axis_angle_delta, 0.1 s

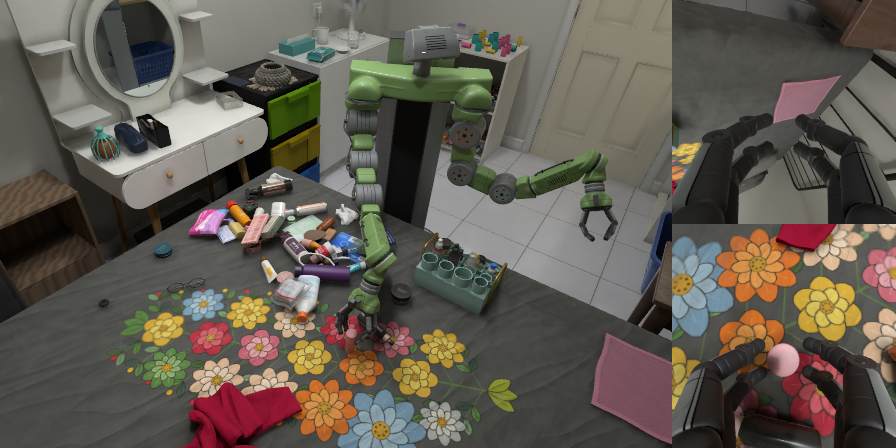R 776 -153 77, 43 -25 -87, -51 -86 0, 41, tips 18 -28 147, 18 29 146, -18 29 147, -18 -28 147. L 401 634 253, 70 12 -71, 25 88 40, 24, tips 18 20 147, 18 -20 147, -18 -20 147, -18 20 147. Base. Camera 1621 -142 1163, -78 -7 -62, -11 99 3

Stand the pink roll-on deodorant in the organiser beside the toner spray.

right position: 0.0 0.0 0.0; gripper: 3.6; thumb: 0.0 0.5 0.0; index: 0.0 -0.4 0.0; middle: 0.0 -0.5 0.0; ring: 0.0 0.5 0.0
left position: 0.0 0.0 0.0; gripper: 2.4; thumb: 0.0 0.0 0.0; index: 0.0 0.0 0.0; middle: 0.0 0.0 0.0; ring: 0.0 0.0 0.0
base: 0.0 0.0 0.0
